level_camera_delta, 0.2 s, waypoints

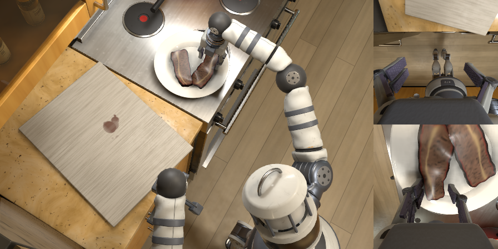R 144 1327 756, -3 100 4, -90 -4 43, 57. L 10 1164 216, 0 100 0, 51 0 86, 120. Camera 1375, 4 93 36, 100 -5 0

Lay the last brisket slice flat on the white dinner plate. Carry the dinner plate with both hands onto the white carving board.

R500500500500500500507
